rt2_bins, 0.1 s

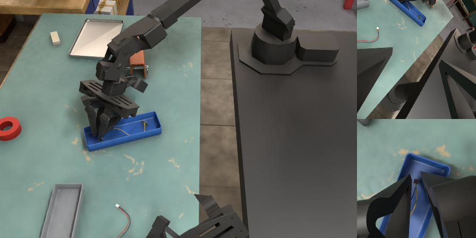R 518 -76 29, 27 41 -87, 82 -57 -1, 14. L 315 189 161, 19 -82 -54, -81 -44 38, 66. Camera 305 460 678, 3 -67 -74, -100 -5 0

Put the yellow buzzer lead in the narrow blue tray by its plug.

0 125 125 144 132 124 129 73 128 128 128 128 128 128 0
